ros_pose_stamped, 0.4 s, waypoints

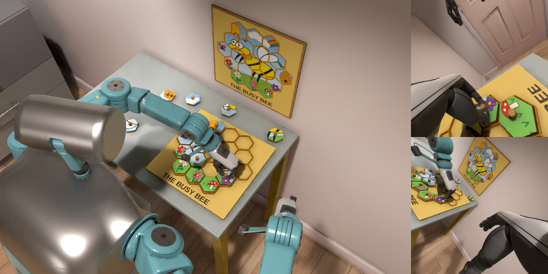R 379 -403 192, 0 0 -100, 97 26 0, 96, tips 15 -12 123, 21 106 124, 4 106 125. L 489 -147 43, 0 0 -100, -27 96 0, 4, tips 15 -33 124, 16 -58 126, 6 -45 62. Base. Camera -13 -525 1104, 44 40 -80, 62 -78 -5
right_pose: {position: {x: 0.3791, y: -0.4034, z: 0.1921}, orientation: {x: 0.610, y: 0.793, z: 0.002, w: 0.000}}
right_gripper: {position: 0.0960}
right_thumb: {thumb_x: 0.0150, thumb_y: -0.0120, thumb_z: 0.1231}
right_index: {index_x: 0.0212, index_y: 0.1056, index_z: 0.1242}
right_middle: {middle_x: 0.0040, middle_y: 0.1063, middle_z: 0.1253}
left_pose: {position: {x: 0.4895, y: -0.1466, z: 0.0428}, orientation: {x: -0.134, y: 0.991, z: 0.000, w: 0.000}}
left_gripper: {position: 0.0039}
left_thumb: {thumb_x: 0.0154, thumb_y: -0.0326, thumb_z: 0.1238}
left_index: {index_x: 0.0163, index_y: -0.0577, index_z: 0.1255}
left_middle: {middle_x: 0.0064, middle_y: -0.0453, middle_z: 0.0624}
base: {forward: 0.0000, left: 0.0000, turn_left: 0.000}

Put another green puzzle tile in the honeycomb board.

right_pose: {position: {x: 0.3793, y: -0.4037, z: 0.1922}, orientation: {x: 0.614, y: 0.789, z: 0.001, w: -0.002}}
left_pose: {position: {x: 0.4896, y: -0.1463, z: 0.0414}, orientation: {x: -0.134, y: 0.991, z: 0.000, w: 0.000}}
left_gripper: {position: 0.0101}
left_thumb: {thumb_x: 0.0152, thumb_y: -0.0295, thumb_z: 0.1239}
left_index: {index_x: 0.0153, index_y: -0.0633, index_z: 0.1255}
left_middle: {middle_x: 0.0064, middle_y: -0.0452, middle_z: 0.0644}
base: {forward: -0.0001, left: -0.0001, turn_left: 0.000}
